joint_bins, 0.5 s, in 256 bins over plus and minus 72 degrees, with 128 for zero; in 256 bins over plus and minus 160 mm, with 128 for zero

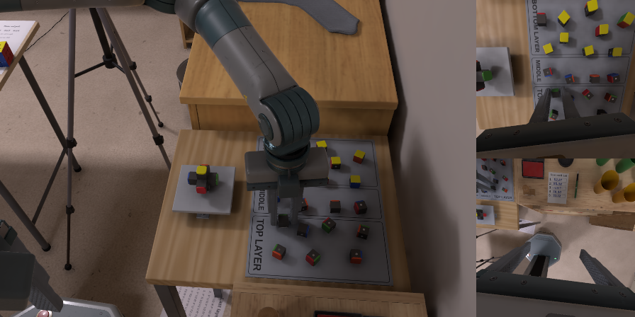R joints 100 36 -78 131 -72 98 -83, 422 -132 1196, 0 0 -100, 0 -100 0, 128. L joints 69 42 -87 94 -106 80 -25, 619 260 882, 0 0 -100, 98 21 0, 26. Torso joints 813. Base. Camera 648 -196 1603, -14 62 -77, 98 17 -5

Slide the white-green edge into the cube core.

128 128 128 128 128 128 128 255 128 128 128 128 128 128 128 18 128 128 128 128
